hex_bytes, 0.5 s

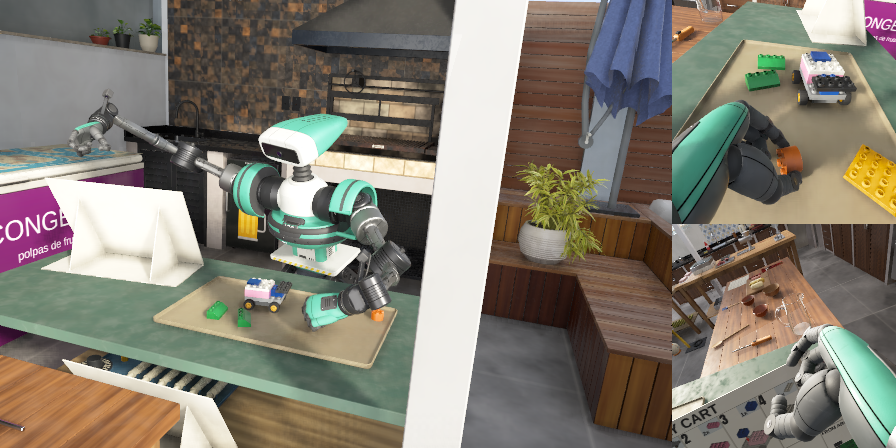R -708 229 1537, 57 57 -59, -72 1 -69, 22, tips 16 21 106, 17 73 107, 6 44 74, -10 40 66, -22 39 59. L -6 543 1165, -7 74 67, 100 3 7, 15, tips 15 -25 124, 15 -67 125, 7 -43 68, -10 -40 60, -21 -39 54. Base. Camera 568, 2 25 97, 100 -7 0

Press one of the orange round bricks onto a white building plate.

800800800800800800C338008008008008008008008008008008008008008008008307FD7C07ED79B819FFC8008008008008008008017F27D77F57EC7DC7FC7F17EE800800800
